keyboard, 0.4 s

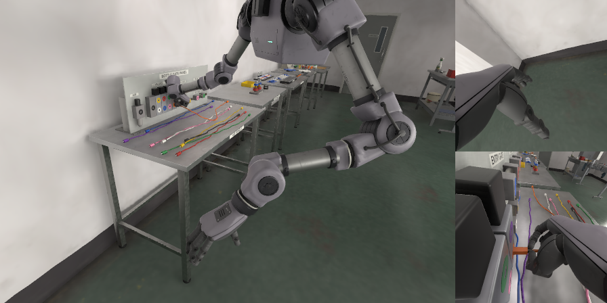R -295 450 1532, -34 90 27, 73 7 68, 0, tips 14 38 109, 21 54 110, 5 45 63, -12 43 56, -28 40 51. L -6 478 430, 0 100 0, 97 0 24, 96, tips 15 12 123, 26 -105 124, 5 -106 125, -16 -106 122, -40 -102 103. Base. Camera 542, 2 45 90, 100 -5 0

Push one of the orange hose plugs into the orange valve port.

R> a2 r2 w1 z10 thumb -1 -23 7 index 2 22 7 middle 0 -2 10 ring 0 -4 10 little 0 -2 7
